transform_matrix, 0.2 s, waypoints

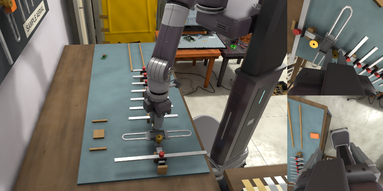R 343 67 260, 0 0 -100, 0 -100 0, 94. L -163 602 90, 0 -1 -100, 100 -7 0, 20. Base. Camera -612 948 667, 65 -42 -63, -53 -85 2
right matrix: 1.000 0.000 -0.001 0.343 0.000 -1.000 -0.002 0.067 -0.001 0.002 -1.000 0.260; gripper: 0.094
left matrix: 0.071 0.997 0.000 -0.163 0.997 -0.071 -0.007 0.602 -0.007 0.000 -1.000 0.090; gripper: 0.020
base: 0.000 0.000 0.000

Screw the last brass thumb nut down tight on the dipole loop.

right matrix: 1.000 0.000 -0.001 0.343 0.000 -1.000 -0.002 0.068 -0.001 0.002 -1.000 0.260
left matrix: 0.575 0.818 -0.003 -0.163 0.818 -0.575 -0.007 0.603 -0.008 0.001 -1.000 0.089; gripper: 0.000
